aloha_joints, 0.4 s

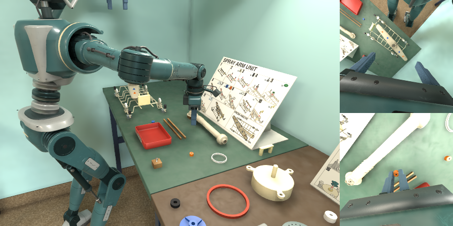R joints 96 99 -110 104 -95 77 59, 312 -534 57, 0 -1 -100, -81 -59 0, 14. L joints 141 3 -92 66 -42 111 -109, 351 -27 493, 0 2 -100, -1 100 2, 110. Torso joints 390. Base. Camera -358 -994 466, 68 60 -42, 66 -75 0
[2.464, 0.057, -1.614, 1.149, -0.731, 1.929, -1.904, 1.00, 1.683, 1.735, -1.922, 1.813, -1.658, 1.339, 1.028, 0.12, 0.390, 0.000, 0.000, 0.000]

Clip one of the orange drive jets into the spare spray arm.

[2.464, 0.057, -1.614, 1.149, -0.731, 1.929, -1.904, 1.00, 1.664, 1.617, -1.862, 1.981, -1.663, 1.393, 1.310, 0.00, 0.390, 0.000, 0.000, 0.000]
